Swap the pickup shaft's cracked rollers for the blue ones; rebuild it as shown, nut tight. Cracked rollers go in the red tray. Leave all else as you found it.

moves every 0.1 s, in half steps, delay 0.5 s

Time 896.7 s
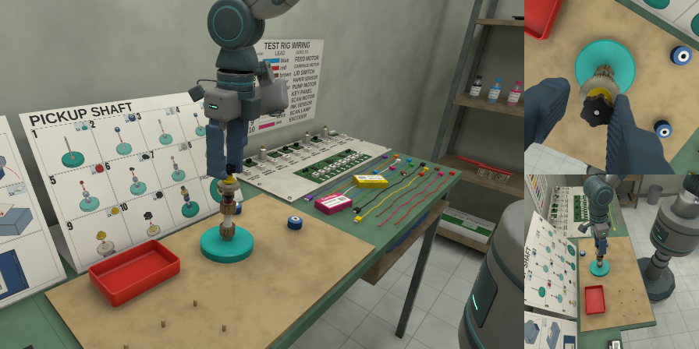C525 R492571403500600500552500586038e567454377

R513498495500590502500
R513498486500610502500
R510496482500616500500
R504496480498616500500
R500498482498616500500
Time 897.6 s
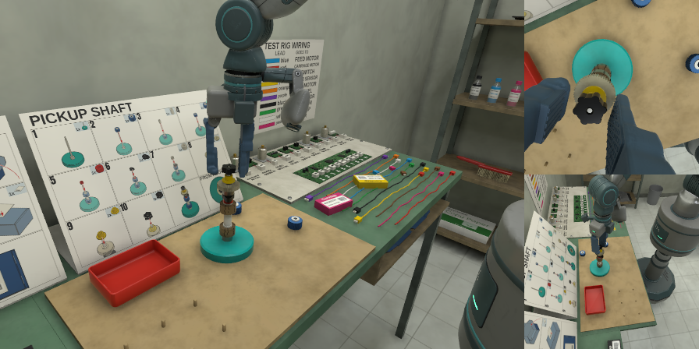C525 R495571400500600500600500504038e569452375

R485496493500616502500
R484496499500616502500
R485498501498616502500
R485498505498616502500
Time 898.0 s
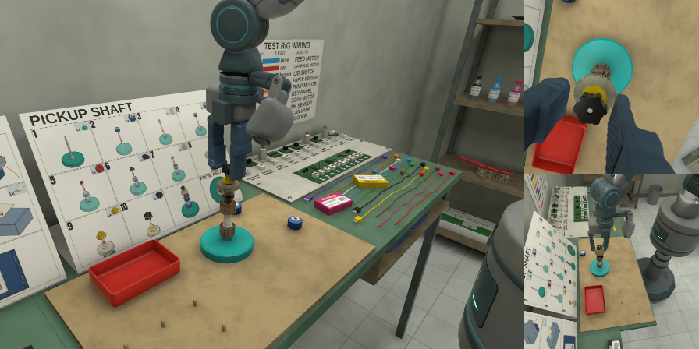C525 R494571396500600500566500425038e569452374

R488498510500616502500
R489496514500616500500
R493496515500616500500
R494498517500616502500
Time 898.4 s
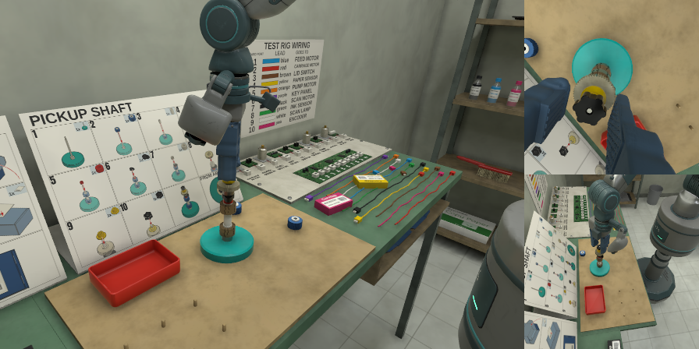C525 R490571395500600500495500400038e567454373

R500498518500616502500
R504496519500616500500
R509496518500616500500
R511498517500616500500
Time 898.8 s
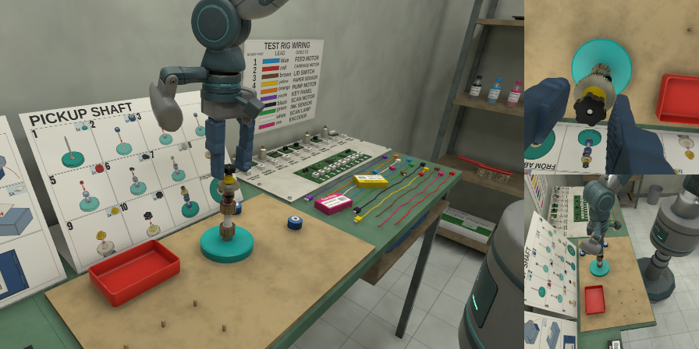C525 R487571398501600500413500451038e564456374

R512498511500600500500
R514498501500572500500
R513496497502542500479
R509496496502516500500
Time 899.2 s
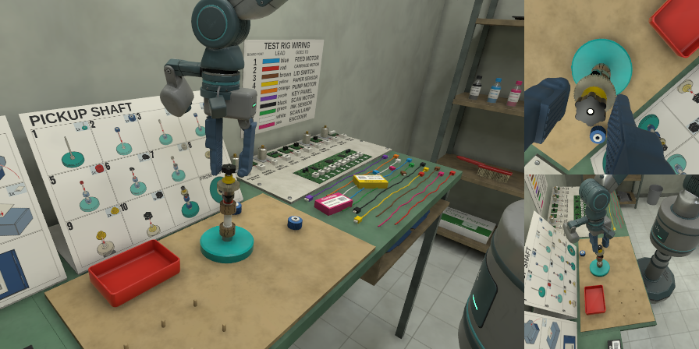C525 R486571401500600499407501536038e564457376

hold
R502498498
hold
hold
